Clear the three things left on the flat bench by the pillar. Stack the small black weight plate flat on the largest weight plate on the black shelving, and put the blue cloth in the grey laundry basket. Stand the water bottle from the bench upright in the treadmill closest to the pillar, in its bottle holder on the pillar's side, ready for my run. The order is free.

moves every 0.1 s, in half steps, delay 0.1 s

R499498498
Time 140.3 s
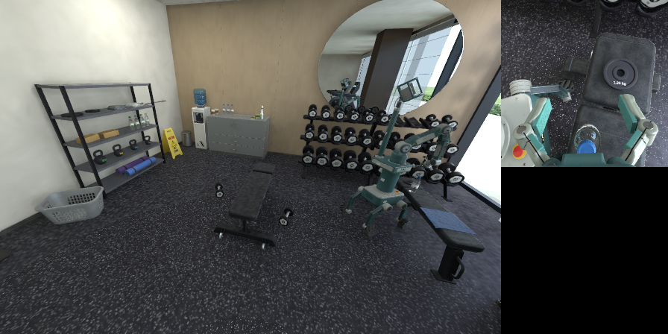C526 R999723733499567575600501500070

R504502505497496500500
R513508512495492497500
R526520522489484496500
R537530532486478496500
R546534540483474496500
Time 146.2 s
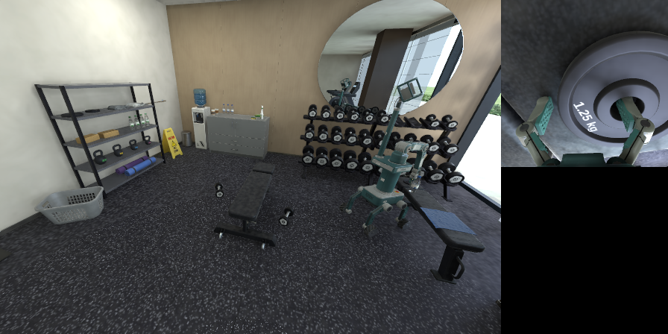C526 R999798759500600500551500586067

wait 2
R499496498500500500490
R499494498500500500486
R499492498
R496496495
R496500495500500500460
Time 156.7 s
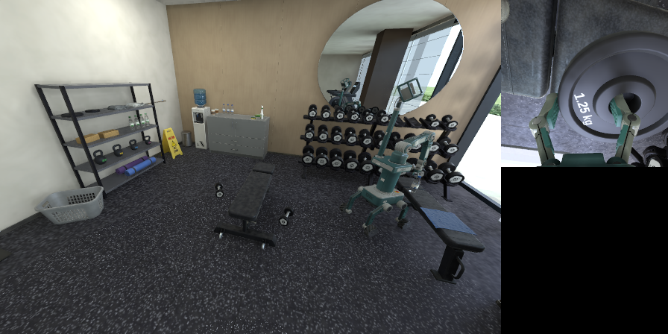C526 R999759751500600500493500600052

R482386481503468500500
R480384480503468500500
R480386480503470500500
R479384481503470500500
R478384480501468502500
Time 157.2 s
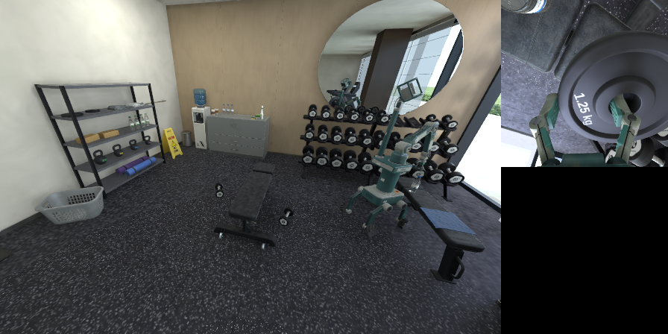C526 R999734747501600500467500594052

R476386481501468502500
R476386481501470502500
R476386481501470502500
R476386481503470500500
R475386482504470502500
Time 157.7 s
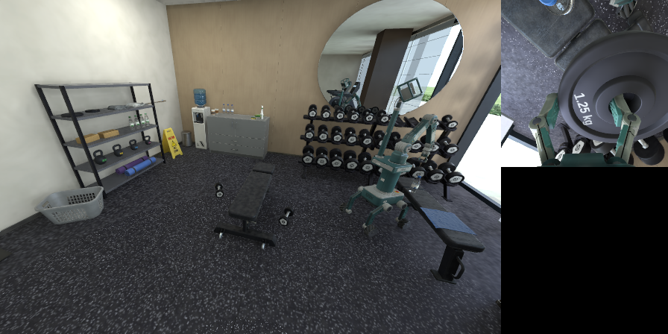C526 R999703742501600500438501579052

R475386482503470503500
R475388482501472502500
R473386481501472502500
R472386482501472502500
R472386482501470502500
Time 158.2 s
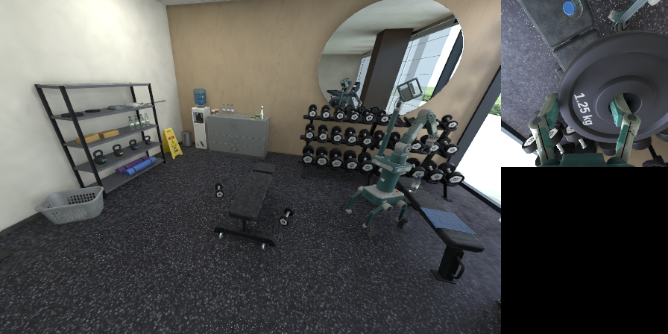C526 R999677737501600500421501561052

R472386482503470503500
R470388483503472503500
R470386483501472502500
R470388483501474502500
R467388483503474503500
